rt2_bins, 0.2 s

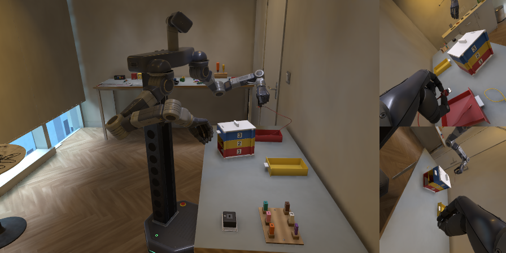R 359 -307 1093, 42 13 -90, -4 99 13, 0, tips 15 42 124, 21 51 126, 5 50 125, -12 51 122, -28 53 109. L 432 403 1054, 10 -18 -98, -40 89 -20, 4, tips 18 -33 107, 19 -58 108, 7 -45 62, -10 -43 56, -22 -42 51. Base. Camera 814 -1244 1570, -46 81 -36, 88 48 -4

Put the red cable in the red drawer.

0 128 128 128 128 128 128 255 128 128 128 128 128 128 128 128 128 128 128 128 128 128 128 107 124 105 136 133 104 255 128 128 128 128 128 128 128 128 128 128 128 128 128 128 128 128 128 128
